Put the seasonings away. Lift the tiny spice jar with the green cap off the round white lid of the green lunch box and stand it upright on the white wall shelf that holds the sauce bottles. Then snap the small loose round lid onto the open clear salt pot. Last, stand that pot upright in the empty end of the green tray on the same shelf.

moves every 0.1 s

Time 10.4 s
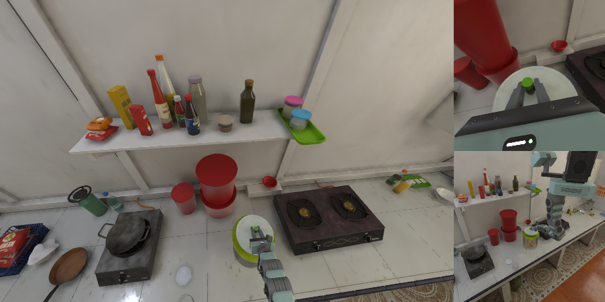C543 R538725333493557582600500509026e548675218

R500465513500499500500
R500458518
R502456521500499500500
R503454525
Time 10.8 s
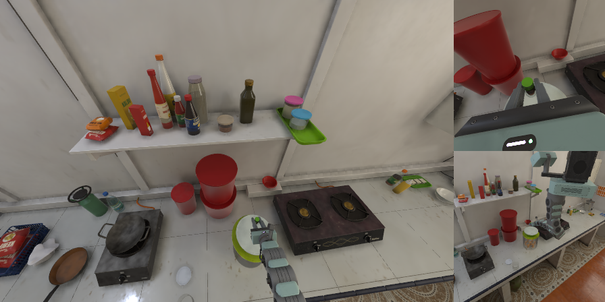C543 R539708340492557582600500510026e551669225

R506454528500498500500
R507456529
R508456530500498500500
R508457531500498500500
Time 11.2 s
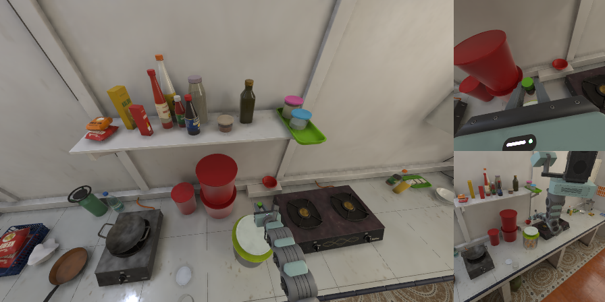C543 R542689352490557581599500512026e558660239

R508457531e510480537
R507457530500498500500e508481538
R507456528e509477537
R508454527501498499500e509475536
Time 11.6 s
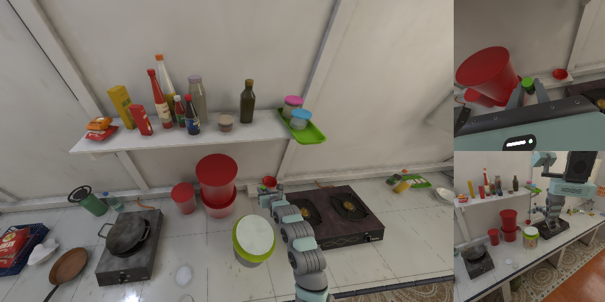C543 R545670365488558581599500515026e562651255

R506454525e508473535
R506452523500498500500e509471535
R506451520e508469534
R506450518500498500500e508468531
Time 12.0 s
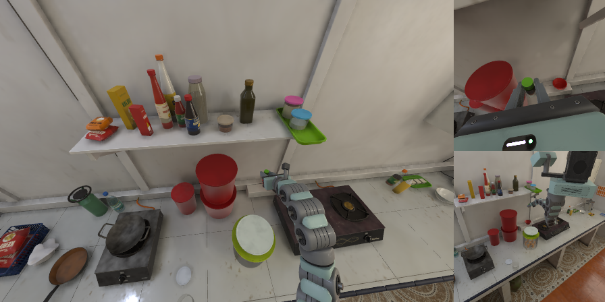C543 R548650374486557581598500518026e566639270

R505450515e508466529
R505450512500499500500e508465527
R504448510500498500500e509463525
R504447507e508462524
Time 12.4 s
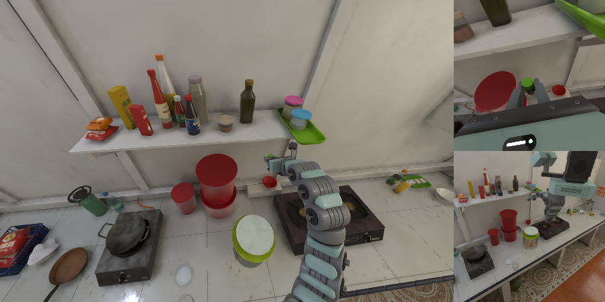C543 R550628380484557580598500520026e570624281

R503447505500499500500
R501448507500498500500
R501449513
R500457524
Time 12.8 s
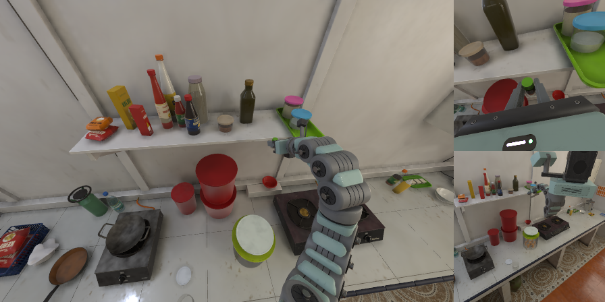C543 R551606383481557580597500523026e572607291

R498465535500499500500
R496480543
R496494545
R496502542
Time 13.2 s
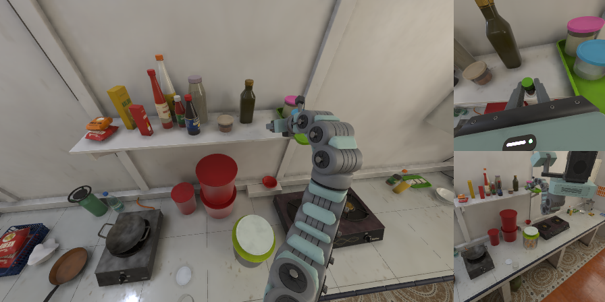C543 R549597400479558579597501525026e564594305

R497505538
R497506532
R498510525
R499511515
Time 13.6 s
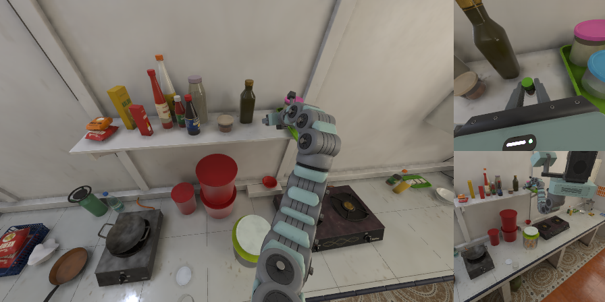C543 R548599414480558579597501524026e555591313

R500511508501501499500
R501508503
R501505501
hold
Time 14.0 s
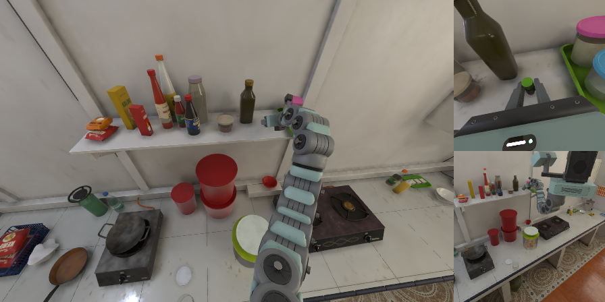C543 R548602416481557580597500524026e554593314

R500501500
hold
hold
R500501500
R500503500
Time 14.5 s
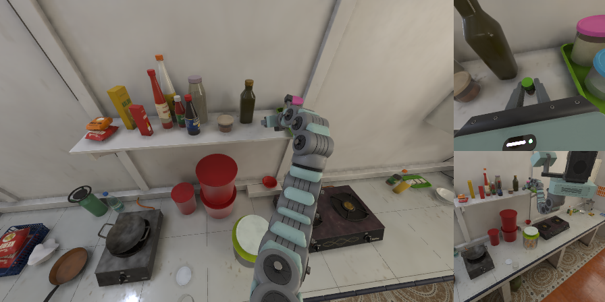C543 R548603416481557580597500524026e553593314

R500505500
R500505500
R500505500
R500505500
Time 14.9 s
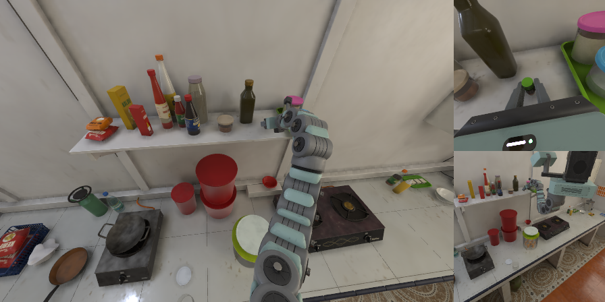C543 R548605416481557580597500524026e554595313

R500505500
R500504500
R500504500
R500504500
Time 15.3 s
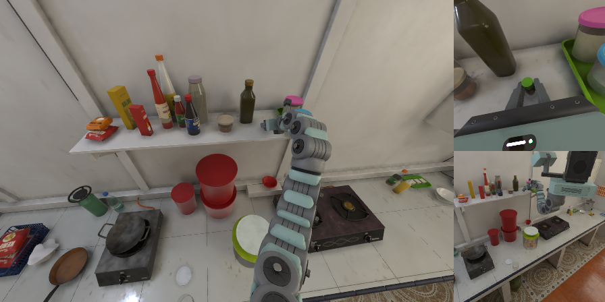C543 R548607416481557580597500524026e554597313

R500504500
R500503500
R500500500
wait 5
R500500500500500500520
hold
hold
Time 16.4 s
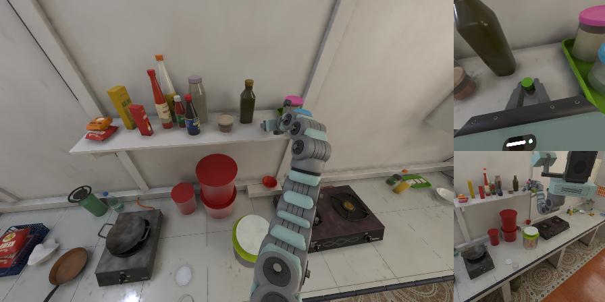C543 R548608416481557580597500524026e554597313

hold
hold
hold
hold
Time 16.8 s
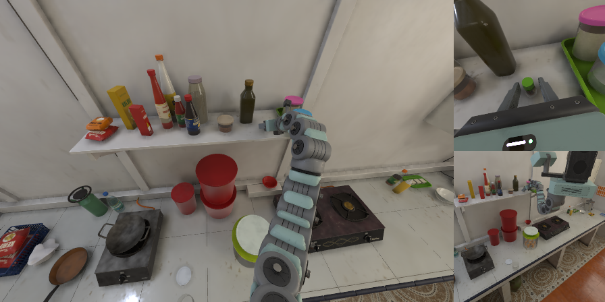C543 R548608416481557580597500524046e554597313

hold
R500500500500500500504
R501496496
R502490489500500500507
